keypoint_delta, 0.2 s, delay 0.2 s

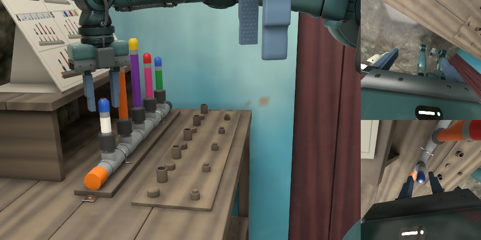R -163 199 788, 0 100 0, 87 0 50, 39. L 77 43 407, 0 100 0, -2 0 100, 110. Base. Camera 365, -1 29 96, 100 4 0

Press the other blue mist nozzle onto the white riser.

R500498500496501498504500502 L500501500 B500500500
